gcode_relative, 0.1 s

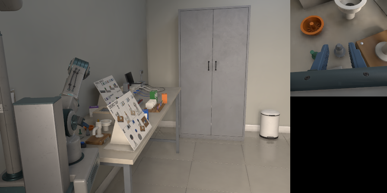R 695 54 77, 66 -43 -62, -54 -84 1, 38. Base. Camera -1037 -361 654, 97 1 -22, 0 -100 -4

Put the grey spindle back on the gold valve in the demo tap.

G91 G1 X3.6 Y-2.3 Z-7.2
